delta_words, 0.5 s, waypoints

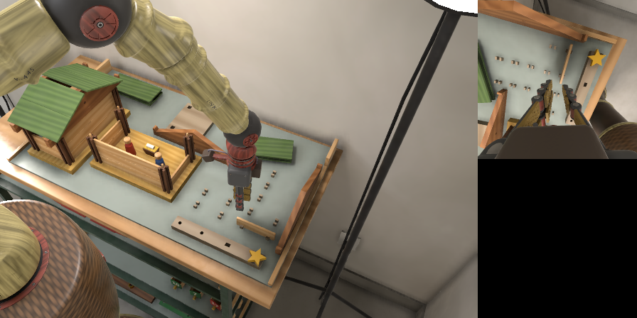R 9 905 604, 0 100 1, -17 1 -99, 22. Base. Camera 1025, 0 77 63, 100 0 0

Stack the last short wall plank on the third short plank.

R right 43 down 46 near 36 cw 17 B500500500
